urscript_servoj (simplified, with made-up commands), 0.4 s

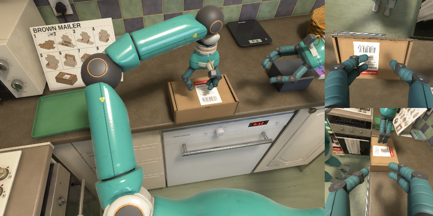R joints 163 77 -135 88 0 69 173, 513 -147 1139, -5 80 -59, 95 21 21, 42, tips 0 -30 146, 12 29 146, -12 29 147. L joints 144 52 -88 86 -59 97 168, 495 69 1086, 0 1 -100, -24 97 1, 47, tips 0 33 146, 12 -31 146, -12 -31 146. Torso joints 392. Base. Camera -21 126 1617, 61 9 -79, 9 -100 -5
right: servoj([2.8509, 1.3479, -2.3621, 1.5303, -0.0078, 1.2017, 3.0123])
right: rq_move(170)
right: set_thumb([0.000, -0.030, 0.146])
right: set_index([0.012, 0.029, 0.146])
right: set_middle([-0.012, 0.029, 0.147])
left: servoj([2.5133, 0.9148, -1.5378, 1.4943, -1.0326, 1.6883, 2.9255])
left: rq_move(161)
left: set_thumb([0.000, 0.033, 0.146])
left: set_index([0.012, -0.031, 0.146])
left: set_middle([-0.012, -0.031, 0.146])
set_torso([0.392])
set_base([0.000, 0.000, 0.0000])

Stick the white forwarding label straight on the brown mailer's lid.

right: servoj([2.8512, 1.3490, -2.3622, 1.5306, -0.0077, 1.2019, 3.0120])
right: rq_move(169)
right: set_index([0.012, 0.028, 0.146])
left: servoj([2.4609, 0.8272, -1.5524, 1.5171, -1.0712, 1.5892, 2.9982])
left: set_thumb([0.000, 0.033, 0.145])
